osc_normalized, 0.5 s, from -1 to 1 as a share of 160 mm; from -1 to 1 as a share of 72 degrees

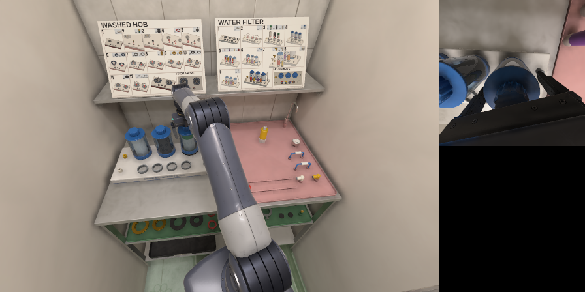R 699 -27 161, 5 0 -100, 2 -100 0, 106. Base. Camera 16 118 738, 64 -30 -70, -43 -90 0

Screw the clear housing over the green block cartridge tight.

[-0.007, -0.005, -0.073, 0.002, 0.029, 0.017, -0.92, 0.000, 0.000, 0.000]
